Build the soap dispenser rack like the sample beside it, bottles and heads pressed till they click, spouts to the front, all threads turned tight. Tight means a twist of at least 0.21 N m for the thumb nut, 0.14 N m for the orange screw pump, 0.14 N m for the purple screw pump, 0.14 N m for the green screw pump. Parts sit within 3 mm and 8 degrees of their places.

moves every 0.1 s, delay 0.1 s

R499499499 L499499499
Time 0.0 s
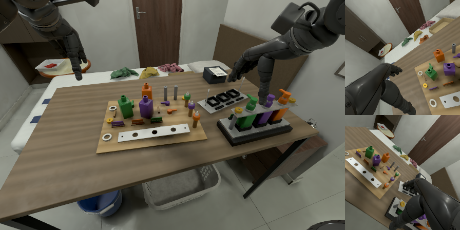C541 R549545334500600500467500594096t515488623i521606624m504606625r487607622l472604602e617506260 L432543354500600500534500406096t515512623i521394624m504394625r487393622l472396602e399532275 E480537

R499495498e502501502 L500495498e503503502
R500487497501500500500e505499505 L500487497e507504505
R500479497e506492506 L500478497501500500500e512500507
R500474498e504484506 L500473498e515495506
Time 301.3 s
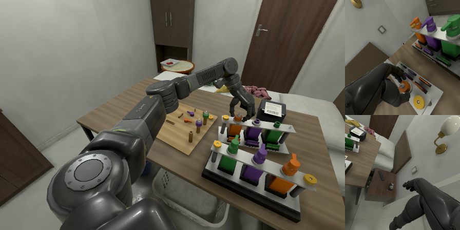C538 R619548213500600500582500558096t515488623i521606624m504606625r487607622l472604602e571511125 L571601376500600499421501562035t516478624i524428626m506428625r490459561l478459555e489560355 E554537

Lt499500500i500501500r500500502
Lr500500502l500500502
Lr500500502
Lr500500502
L499499500r500500502l501500501
L498500500
Lr500501501l501501501
L499499500
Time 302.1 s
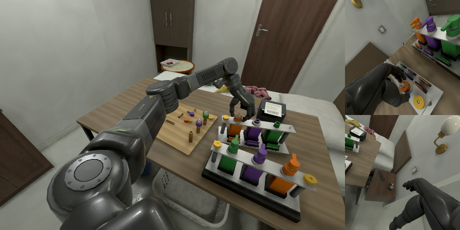C538 R619548213500600500582500558096t515488623i521606624m504606625r487607622l472604602e571511125 L571601376500600500421501562035t515478624i524429626m506428625r490459565l478460559e489560355 E554537

hold
hold
L500499500500493500500
L500499501500483500500
L500500502501469501500
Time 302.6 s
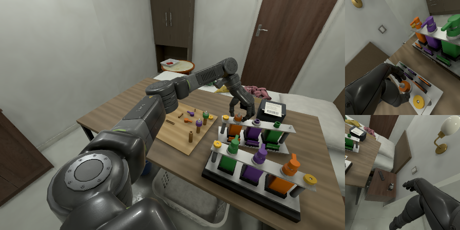C538 R619548213500600500582500558096t515488623i521606624m504606625r487607622l472604602e571511125 L571601377500600499420501560035t515478624i524429626m506428625r490460566l479461559e488560355 E554537

L499500501500459500500
L499499499500455500500e463493504
L499498499500457499500
L500498499500470499500
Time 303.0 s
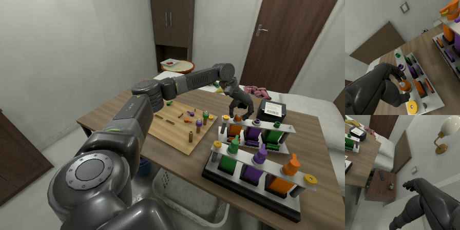C538 R619548212500600500582500558096t515488623i521606624m504606625r487607622l472604602e571511125 L571601377499600500401499512035t515478624i524429626m506428625r490460566l479461559e475559357 E554537

L501499499499486499500
hold
Lt500498500i500503500m500501500
Lt500495500i500507500m500505500
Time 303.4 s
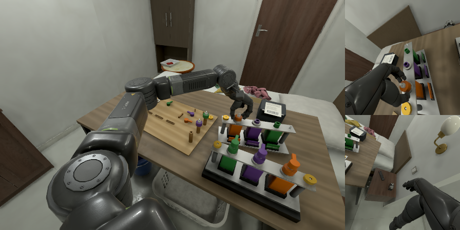C538 R619548213500600500582500558096t515488623i521606624m504606625r487607622l472604602e571512125 L571601377500600500401500485035t515478624i524429626m506428625r490460566l479461559e471558358 E554537

hold
Lt500495500i500507499m500505500
Lt500501500i499502499m500505500
Lm500505500
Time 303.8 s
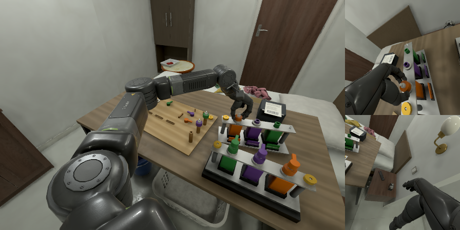C538 R619548213500600500582500558096t515488623i521606624m504606625r487607622l472604602e571511125 L571601377500600499401500485028t515476625i524434626m506434626r490460566l479461559e471558358 E554537

Lt501493499i499505499m500501499
Lt501485497i499508498m500503498r500499498l500500498
L498499500500501500500t502482496i499510498m500505498r500500497
L499500500501512500500t501486496i499508498m500504498r500500497l501500497
L499500500500526500500t501487497i499509498m500505498r500500497
L499500499500536500500i498510497r500500497l501499498
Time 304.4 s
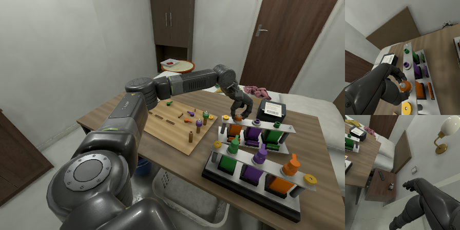C538 R619548213500600500582500558096t515488623i521606624m504606625r487607622l472604602e571512125 L571601377500600500400500491025t516474624i524433626m506434625r490460563l479461557e472558358 E554537

L500500499500539500500t498486496i498512497m500505498r500500497l500500498
L499500499500540500500t497484495i498513496m500506498r500500497l500500498
L499499499500539500500t496486496i499512497m500505498l500500498
L499499498500527500500t498494499i500505499m500502500r500499500l500499500
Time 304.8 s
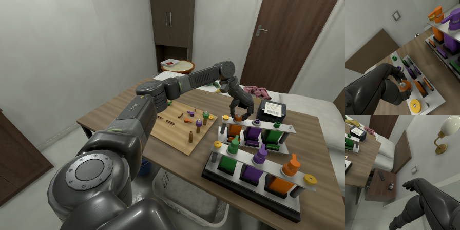C538 R619548213500600500582500558096t515488623i521606624m504606625r487607622l472604602e571511125 L571601377500600500409500541024t519473624i524433626m506436624r490460560l479461554e482560356 E554537

L499499498500513500500t499501500i499500500m501499500r500500502l500500501e514495497
Lt498501500i500498500m501498500
Lt498502500i500497500m500498500
Lt499502500i500497500m500498500
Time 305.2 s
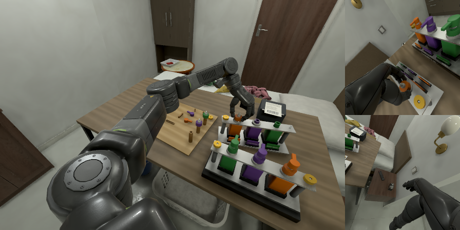C538 R619548213499600500582500558096t515488623i521606624m504606625r487607622l472604602e571511125 L571601377500600499422501562027t520475625i524432626m506434625r491460561l479460555e489559355 E554537

Lt499504500i500495500m500496500l501500501
L499499500t498504500i500495499m500494500r500500502l500500502
Lt497502500i500497499m500496500
Li500500499r500500502l500500502
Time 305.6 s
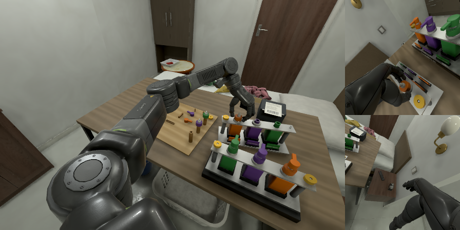C538 R619548212500600500582500558096t515488623i521606624m504606625r487607622l472604602e571511125 L571601377500600499422501562036t518479625i524427626m506429625r491460562l479460556e489559355 E554537

Li500501500r500500502l500500502
Lt499500500
Lr499500502l500500502
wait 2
L499499500501481500500r500500501
L499499500501463501500
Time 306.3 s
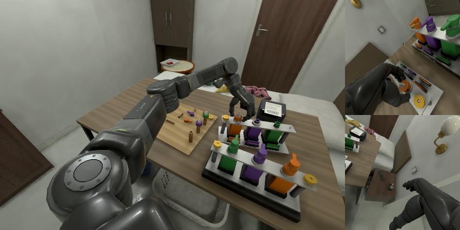C538 R619548212500600500582500558096t515488623i521606624m504606625r487607622l472604602e571511125 L571601377500600499422501562037t515479624i524427625m506427625r490460565l478461559e489559355 E554537

L498499500500454500500
L499498499500453499500
L500499499500454499500e473490502
L501499499500457499500
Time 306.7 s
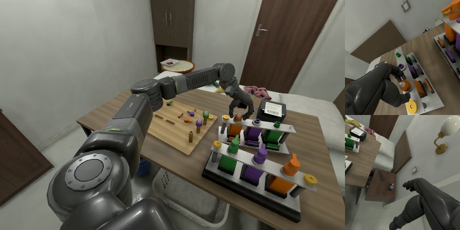C538 R619548212500600500582500558096t515488623i521606624m504606625r487607622l472604602e571511125 L571601377499600500400499509037t515479624i524427625m506427625r490460566l478461559e474559357 E554537

L501499499500471499500
hold
hold
Lt500497500i500502500m500501501
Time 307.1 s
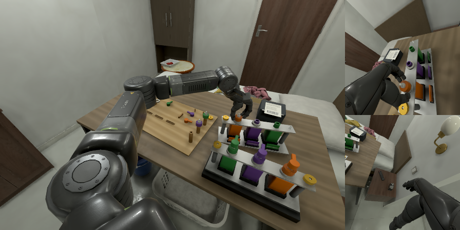C538 R619548213499600500582500558096t515488623i521606624m504606625r487607622l472604602e571512126 L571601377500600500405500469037t515479624i524427625m506427625r490460566l478461559e470556358 E554537

Lt500495500i500505500m500504501
Lt500495500i500505500
Lt500495500i500505500m500506500
L500499500t499500500i500505500m500506500
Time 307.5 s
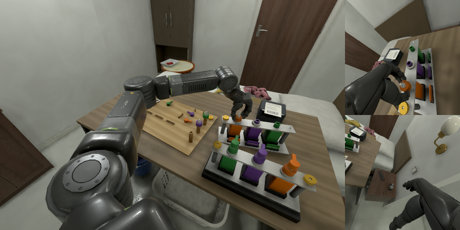C538 R619548213500600500582500558096t515488623i521606624m504606625r487607622l472604602e571512125 L571601377500600500405500469029t515475625i524431625m506431626r490460566l478461559e470556358 E554537

Lt500501500i500500499m500506500
Lt500496499i500502499m500502499
Lt501488497i499504499m500503498r500499498l501500499
Lt501484496i499507499m500504497r500500497l501500497
Lt501486497m500505498r500500497
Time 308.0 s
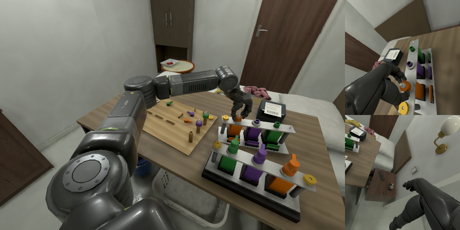C538 R619548213500600500582500558096t515488623i521606624m504606625r487607622l472604602e571512125 L571601377500600500405500469026t515474624i524433625m506435625r490460565l479461559e470556358 E554537

L500499500500501500500r500500497l501500497
L500499500500513500500m500506498r500500497
L500499500499528500500i499507498r500500497l500500498
L500500499499536500500
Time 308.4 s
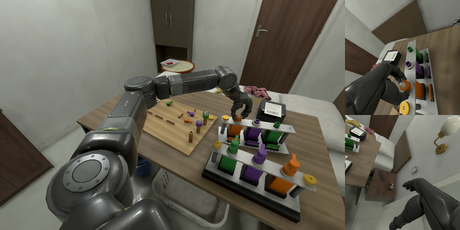C538 R619548213500600500582500558096t515488623i521606624m504606625r487607622l472604602e571512125 L571601377500600500402500480025t516473624i524433626m506435625r490460561l479460555e471557358 E554537

L500499499500538500500t498486496i499509498m500506498r500499497l500500498
L500499498500540500500t495484496i499510498l500499498
L499499499500538500500t495486496i499508498
L499499498500526499500t498495499i500504499m500501499r500500501l500500501
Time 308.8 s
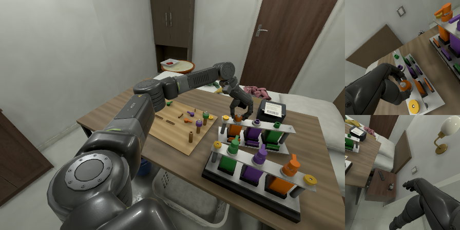C538 R619548213500600500582500558096t515488623i521606624m504606625r487607622l472604602e571512125 L571601377500600499406500533024t520473624i524432626m505436625r490459558l478460553e478559357 E554537

Lt500501500i500501499m500499500
L498500498501503500500t501502500i500499500m500498500
Lt501502500i500498500m500497500r500501501
L499500499t501502500i500497500m500497500
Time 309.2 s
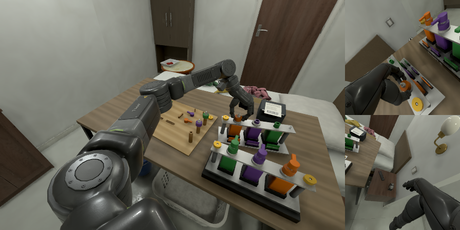C538 R619548213500600500582500558096t515488623i521606624m504606625r487607622l472604602e571512125 L571601377501600500412501548027t520475625i524431625m505435625r490460559l478460554e483560356 E554537

Lt500504500i500496500m501494500l500500501
Lt497503500i500497500m501494500r500500502l500500502
Lt496502500
Lt496501500r500500502l500500502
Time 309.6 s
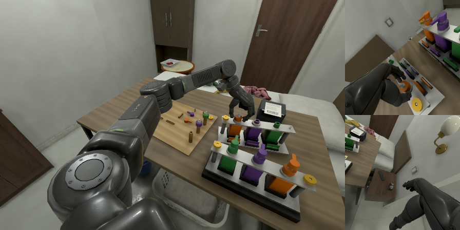C538 R619548213500600500582500558096t515488623i521606624m504606625r487607622l472604602e571512125 L571601377500600500412500548036t519478625i524427625m506428625r490461561l478460555e483560356 E554537

Lr500500502
Lr500500502l500500502
Lr500500502
Lr500500502
Lt499500500r500499502l501501502
hold
L499499500500492500500e493496503
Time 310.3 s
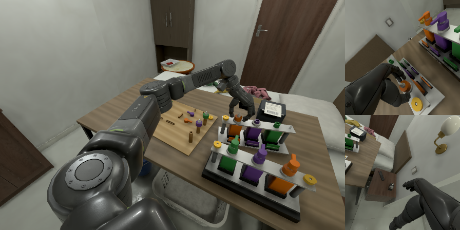C538 R619548213500600500582500558096t515488623i521606624m504606625r487607622l472604602e571512125 L571601377500600500412500548037t516479625i524427625m506427625r490460565l478460559e483560356 E554537

L499499500500475501500
L499499500500461500500
L499498499500456499500
L500499499500463499500
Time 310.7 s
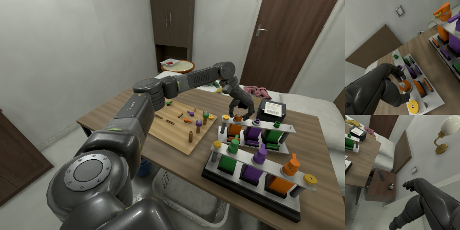C538 R619548212499600500582500558096t515488623i521606624m504606625r487607622l472604602e571511125 L570601377499600500402499520037t515479625i524427625m506427625r490460566l479461560e476558357 E554537

L501499499500479499500
L501499500
hold
Lt500495500i500505500m500503501
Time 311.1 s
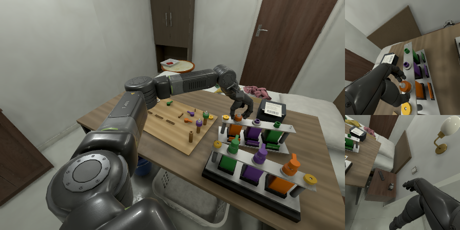C538 R619548213500600500582500558096t515488623i521606624m504606625r487607622l472604602e571511125 L571601377500600500401500486037t515479625i524427625m506427625r490460566l479461560e471557358 E554537

Lm500504501
Lt500495500i500505500m500504500
Lt500500499i500505500m500506500
Li500503500m500506500
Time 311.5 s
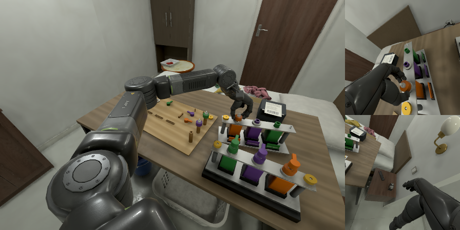C538 R619548212500600500582500558096t515488623i521606624m504606625r487607622l472604602e571511125 L571601377500600500401500486030t515475625i524432626m506430626r490460566l479461560e471557358 E554537

Li499500500m500505500
Lt500499500i499502499m500501499
Lt501492499i499506499m500503498r500500499l500500499
Lt501487498i499508498m500505498r500500497l501500497
hold
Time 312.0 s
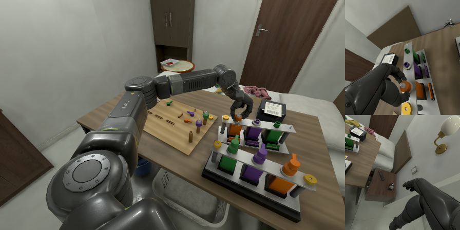C538 R619548212500600500582500558096t515488623i521606624m504606625r487607622l472604602e571511125 L571601377500600500401500486027t515476624i524433625m506434625r490460566l479461560e471557358 E554537

L499499500500505500500t501488497i499508498m500506498r500500497l501500497
L499499500500519500500r500500497l500500497
L499499500500532501500e516502499
L499500499500538500500t499487497i499510498m500506498r500500497l500500498
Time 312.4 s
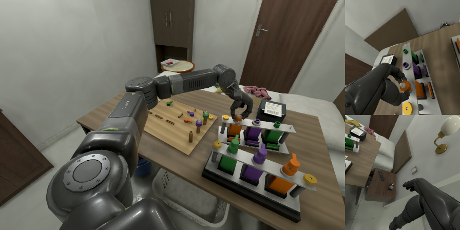C538 R619548213500600500582500558096t515488623i521606624m504606625r487607622l472604602e571511125 L571601377500600500400500496025t516474624i524433626m506435625r491460562l479461556e472557358 E554537

L499500498500539500500t498485497i499512497m500507498l500499498
L499500498499539500500t496485496m500506498r499499497l500499498
L499500497499534500500t498491498i499508498m500503499r500500499l500500499
L498499496500521500500t500499500i500502500m500499500r500500501l500501501
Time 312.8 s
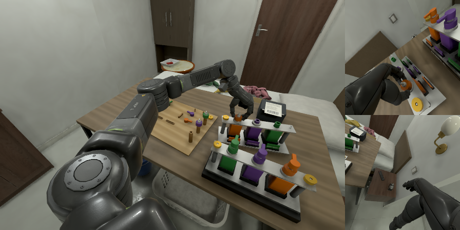C538 R619548212500600500582500558096t515488623i521606624m504606625r487607622l472604602e571511125 L571601378501600500412500547023t518473624i524432626m505438625r490460559l479460553e483559356 E554537

Lt501502500i500500499m500497501
L497499496500502501500t500502500i500499500m501496501
L497500498t501502500i500498500m501496500
Lt501502499i500497500m500497499
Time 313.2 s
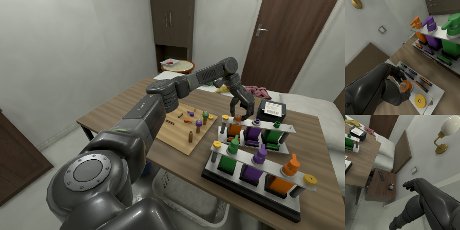C538 R619548212500600500582500558096t515488623i521606624m504606625r487607622l472604602e571512125 L571600377501600500422501562028t518475624i524431626m505435625r490460560l479461554e489559355 E554537

Lt500504500i500495500m500493500r500500502l500500502
Lt498503500i500497499m500493500r500499503
Lt497502500m501495500r500500504
Lm501499500r500500504l501500502
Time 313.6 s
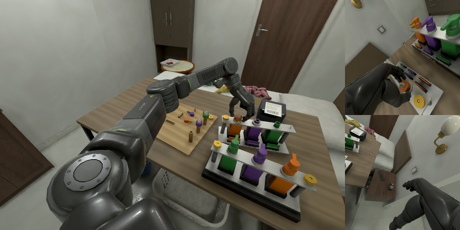C538 R619548213500600500582500558096t515488623i521606624m504606625r487607622l472604602e571511125 L571601377500600500422500562037t518479624i524426626m506428625r490460561l478461555e489559355 E554537

Li500501500r500500502
Lr500500502l500500502
Ll500500502
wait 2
L499493500l500500501
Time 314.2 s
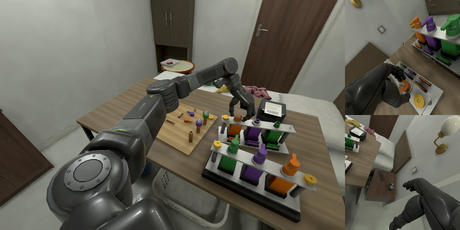C538 R619548212500600500582500558096t515488623i521606624m504606625r487607622l472604602e571511125 L571601377500600500422500562037t516479624i524427625m507427625r491460566l479461559e489559355 E554537

L499485500
L500473500
L500464500e504481500
L500459499
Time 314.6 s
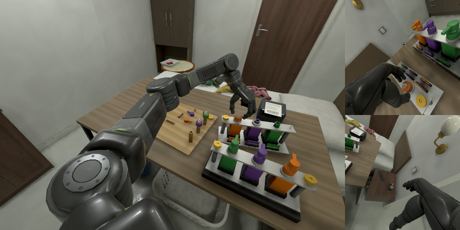C538 R619548212500600500582500558096t515488623i521606624m504606625r487607622l472604602e571511125 L571595377500600500422500562037t516479624i524427625m507427625r491460566l479461560e490557355 E554537

L499460499
L499469499
L499479500
L500489500
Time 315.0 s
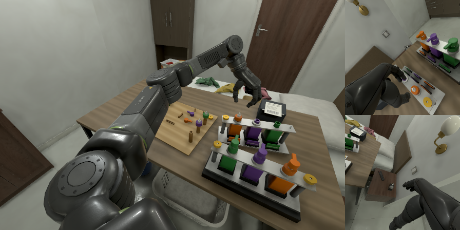C538 R619548212500600500582500558096t515488623i521606624m504606625r487607622l472604602e571511125 L571580377500600500422500562037t516479624i524427625m507427625r491460566l479461560e491549355 E554537

hold
hold
L499499500
hold
B503498495
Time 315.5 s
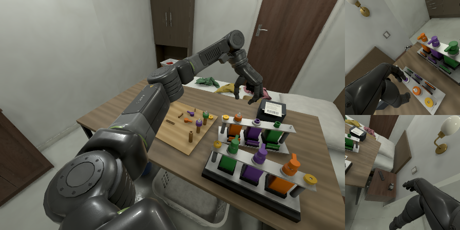C538 R619548212500600500582500558096t515488623i521606624m504606625r487607622l472604602e571511125 L571578377500600500422500562037t516479624i524427625m507427625r491460566l479461560e492548354 E554537

B512493482
B523486465
B533480449
B538476441
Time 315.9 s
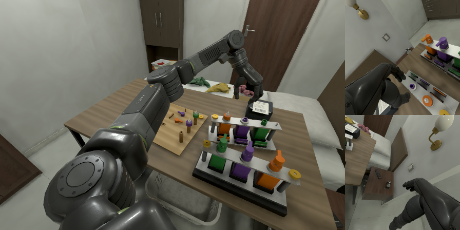C538 R620547212500600500582500558096t515488623i521606624m504606625r487607622l472604602e574511126 L572577377501600500422501562037t516479624i524427625m507427625r491460566l479461560e490548354 E554537

B540475440
B535479447
B526484459
B514491477
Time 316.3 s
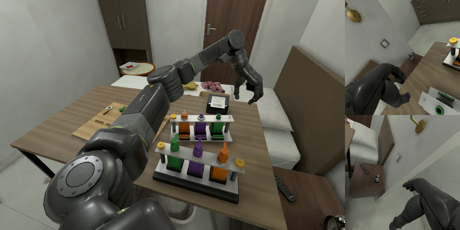C538 R619549212499600500582501558096t515488623i521606624m504606625r487607622l472604602e569511126 L570578377499600500422500562037t515479624i524427625m507427625r491460566l479461560e486547353 E554537

hold
hold
hold
hold
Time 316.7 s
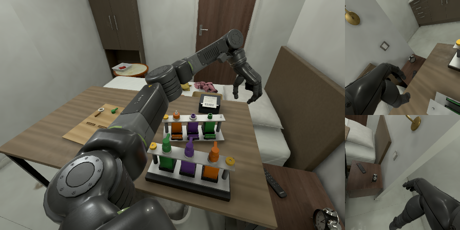C538 R618547212500600500582500558096t515488623i521606624m504606625r487607622l472604602e571512125 L570577377501600500422501562037t515479624i524427625m507427625r491460566l479461560e492548355 E554537

hold
hold
hold
hold
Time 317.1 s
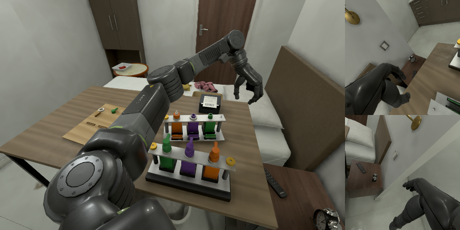C538 R619548212499600500582501558096t515488623i521606624m504606625r487607622l472604602e571511125 L571578377500600500422500562037t515479624i524427625m507427625r491460566l479461560e492548354 E554537

hold
hold
hold
hold
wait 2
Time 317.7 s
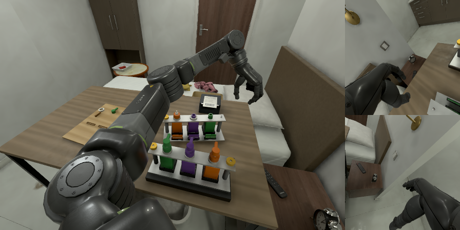C538 R619548212500600500582500558096t515488623i521606624m504606625r487607622l472604602e571511125 L571578377500600500422500562037t515479624i524427625m507427625r491460566l479461560e492548354 E554537

L492499502500498500500i500499500
L483499505500496500500
L470501510500492500500
L460503512500490500500
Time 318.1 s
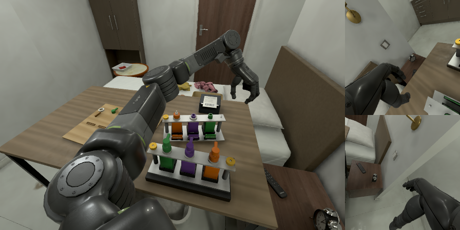C538 R619548212499600500582500558096t515488623i521606624m504606625r487607622l472604602e571511125 L568578378500600500420500560038t515479624i524427625m507427625r491460566l479461560e488548355 E554537

L451506515500488500500
L450507516500487500500
L449508516500486500500
L449509516500487500500e448502496
